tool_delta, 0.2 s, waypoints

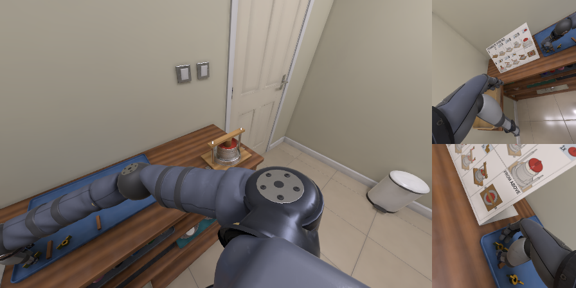R -584 562 127, 0 100 0, -96 0 26, 23, tips 16 29 124, 24 66 125, 6 68 124, -10 41 65, -22 39 59. L -462 206 -343, 0 100 0, 85 0 -52, 96, tips 15 12 123, 21 -106 124, 4 -106 125, -13 -107 122, -28 -104 102. Base. Head -59 39. Camera 1440, 0 63 78, 100 0 0

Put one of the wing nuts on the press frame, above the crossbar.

R499500506501501501505t500496500i500502500m500500500r500500501l500500500 L501500500500500500500 B500500500
